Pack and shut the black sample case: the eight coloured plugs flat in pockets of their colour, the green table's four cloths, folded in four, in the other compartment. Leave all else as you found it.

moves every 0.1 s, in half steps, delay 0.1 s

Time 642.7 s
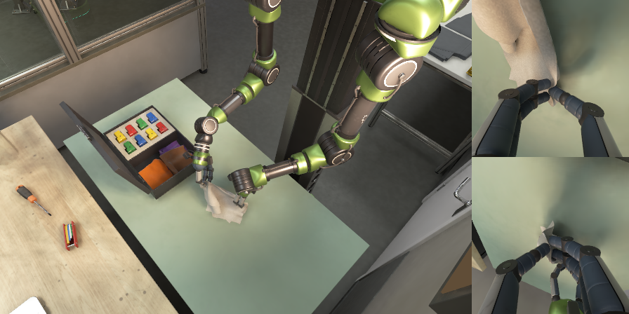C557 R477781403511592462541531586000t500491644i512506646m488507646e536719502 L514799390485598487555519581000t500507643i512492645m488493645e593721406

R496486489 L496460467490500511500
R494486487499502503500 L496462467492498510500
R493486488 L495462465489498509500t500499500
R493486488 L493460465489500509500
R493486488499502503500 L493460465486502508500
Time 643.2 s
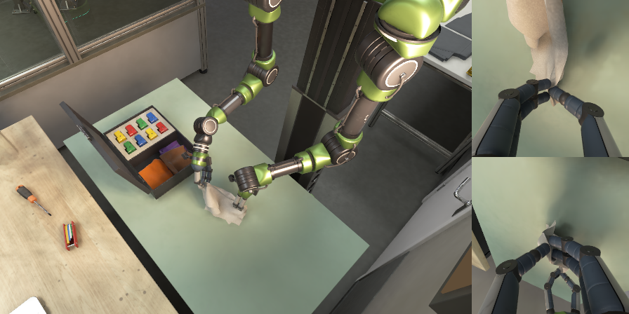C557 R476779401509592462541531586000t500491644i512506646m488507646e535720501 L513791383478596480552528580000t500507644i512493645m488493645e597721407

R494486487 L493462465485504507500m500501500
R494486487501504502500 L494464466484506505500
R496486486 L494464464484506505500
R496486486 L493464465484506505500
R496486486501502502500 L492464463485506507500
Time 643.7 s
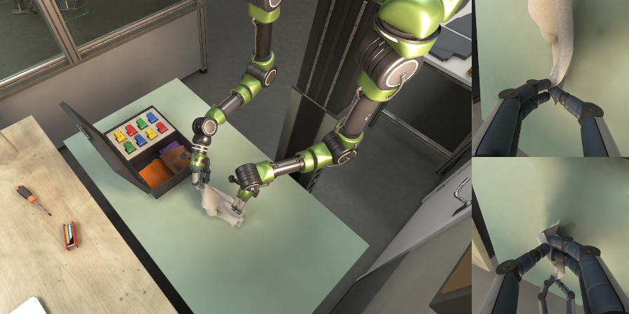C557 R474776398507592462542532585000t500491644i512506646m488507646e533720499 L511784375473592472553539575000t500507644i512493645m488493645e598721407

R496486486 L492464463485506507500
R496486486501502502500 L492464463487506506500
R496486486 L493466462486506504500
R495486484501502502500 L491466461486506504500
R496488486 L493470465486504504500
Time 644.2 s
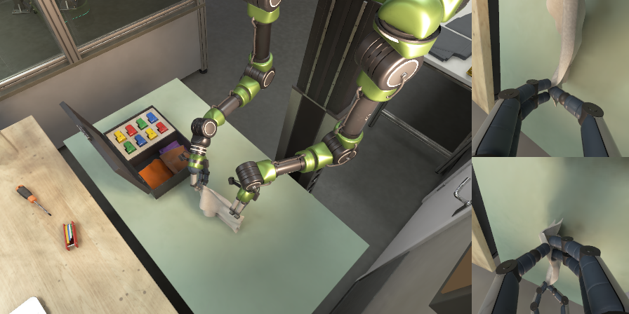C557 R473774395506593463543531585000t500491644i512506646m488507646e531720498 L509777367469588464555547569000t500507644i512493645m488493645e597721407

R497488488 L493474469489504504500
R498492492498502501500 L495480480
L498488489495502503500
hold
L501498502498500501500
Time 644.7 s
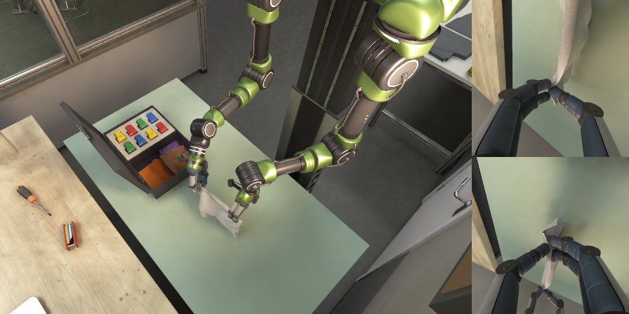C557 R472772392505592462544532584000t500491644i512506646m488507646e530721496 L507772362466585460555553564000t500507644i512493645m488493645e596721406

hold
hold
hold
hold
hold
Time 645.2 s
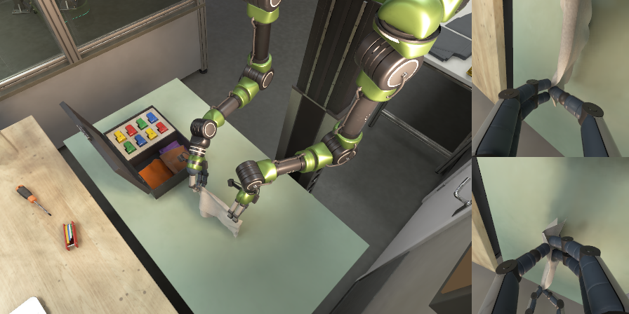C557 R472772392505592462544532584000t500491644i512506646m488507646e530721496 L507772362465585460555553564000t500507644i512493645m488493645e596721407

hold
hold
hold
hold
L503500498
R501500502 L503502498
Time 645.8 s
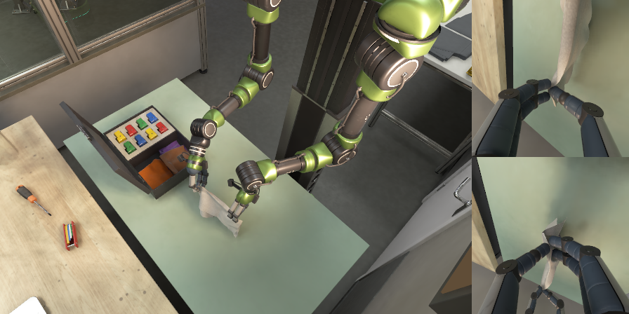C557 R472772392505592462544532584000t500491644i512506646m488507646e530721496 L507772362465585460555553564000t500507644i512493645m488493645e596721407

R501502502 L507504496498500501500
R501506502 L508506498
L508504498
R499504503 L508504498498500501500
hold
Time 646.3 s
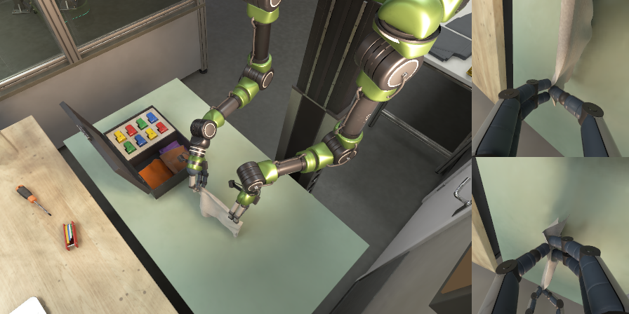C557 R472773392505592462544532584000t500491644i512506646m488507646e530721496 L508773361465584459555554564000t500507644i512493645m488493645e597721407

hold
hold
hold
hold
hold
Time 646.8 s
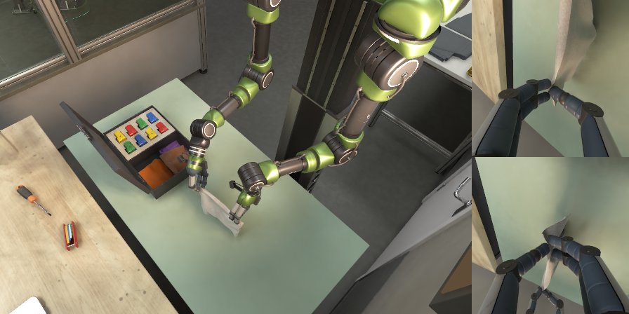C557 R472773393505592462544532584000t500491644i512506646m488507646e530721496 L509774361465584459555554564000t500507644i512493645m488493645e598721407

hold
hold
hold
hold
hold
